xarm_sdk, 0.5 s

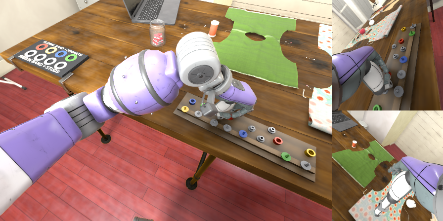R 500 -351 311, 0 0 -100, 100 0 0, 96, tips 15 -12 123, 21 106 124, 4 106 125, -13 107 122. L 435 -111 5, 3 -7 -100, -33 94 -8, 0, tips 17 -39 106, 19 -56 108, 6 -43 74, -10 -40 66. Base. Head 11 55. Camera 182 14 355, 56 11 -82, 20 -98 0
right.set_servo_cartesian([500.0, -351.4, 310.7, 180.0, 0.0, 90.0])
right.set_gripper_position(850)
right.move_thumb(15.0, -12.0, 123.1)
right.move_index(21.1, 105.7, 124.2)
right.move_middle(4.0, 106.3, 125.3)
right.move_ring(-12.5, 106.7, 121.6)
left.set_servo_cartesian([434.6, -111.0, 5.0, -175.5, 0.4, -160.5])
left.set_gripper_position(0)
left.move_thumb(17.3, -38.6, 106.3)
left.move_index(18.6, -55.8, 108.1)
left.move_middle(6.4, -43.2, 74.3)
left.move_ring(-10.0, -40.3, 66.1)
base.move(0.0, 0.0, 0.0)
head.move(11.4, 55.0)

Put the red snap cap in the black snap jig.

right.set_servo_cartesian([500.2, -351.4, 310.6, 180.0, 0.0, 90.0])
left.set_servo_cartesian([434.7, -110.7, 13.3, -175.6, 0.3, -160.5])
left.move_thumb(17.3, -37.7, 105.9)
left.move_index(18.6, -52.8, 107.1)
left.move_middle(6.4, -43.2, 71.4)
left.move_ring(-9.9, -41.3, 62.4)
base.move(0.0, -0.2, 0.0)
